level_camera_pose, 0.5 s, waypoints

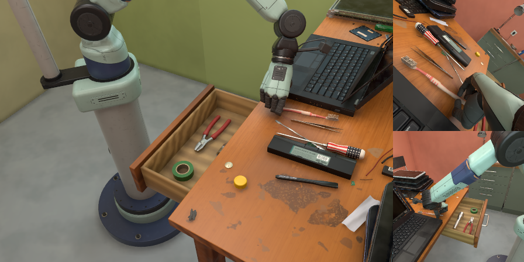R 172 691 767, -1 100 1, -37 0 -93, 0, tips 18 35 106, 19 56 108, 6 43 71, -9 40 63, -21 39 57. Camera 1447, -7 70 71, 100 10 0
R543673442499600501463500407000t500500500i500500500m500500500r500500500l500500500

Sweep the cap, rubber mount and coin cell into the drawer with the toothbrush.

R543666442t501505498i501494497m500500498
